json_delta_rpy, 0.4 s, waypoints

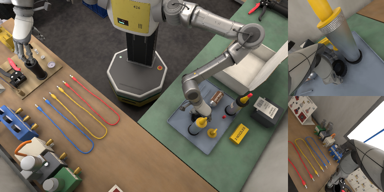R 542 -280 358, 0 0 -100, 100 0 0, 104, tips 9 -10 133, 25 112 135, 7 113 135, -11 113 131. L 500 518 23, 0 0 -100, -24 -97 0, 54, tips 12 -9 134, 26 -80 135, 7 -79 135, -11 -44 71. Base. Camera 914 295 1057, -40 -9 -91, -29 96 3

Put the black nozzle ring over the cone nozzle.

{"right": {"position": {"x": -0.1, "y": -0.1, "z": 0.0}, "rotation": {"roll": 0.0, "pitch": -0.1, "yaw": 0.0}}, "left": {"position": {"x": 0.3, "y": -0.3, "z": 14.9}, "grip": 0.35, "thumb": {"thumb_x": 3.0, "thumb_y": -36.0, "thumb_z": -6.4}, "index": {"index_x": -2.1, "index_y": 16.5, "index_z": -3.5}, "middle": {"middle_x": -0.1, "middle_y": 17.5, "middle_z": -5.4}, "ring": {"ring_x": 0.0, "ring_y": -0.1, "ring_z": -4.9}}}
